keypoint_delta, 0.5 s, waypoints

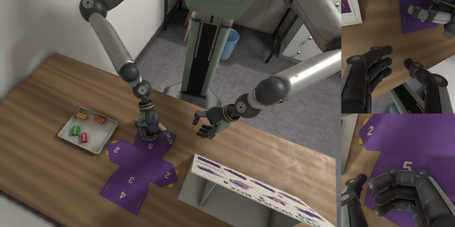R -32 768 308, 22 71 -66, -92 39 11, 28, tips 0 -68 145, 23 -22 98, 0 -22 98, -23 -25 96. L 147 677 344, -47 87 14, -69 -46 57, 20, tips 0 20 145, 23 -18 147, 0 -18 147, -23 -18 147. Camera 1577, 4 86 51, 100 -5 0

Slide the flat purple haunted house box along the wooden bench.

R538503582497501501505498500t500500500i500500501m500500501r500506502 L500500500497498503503502498t500500500i500500500m500500500r500500500
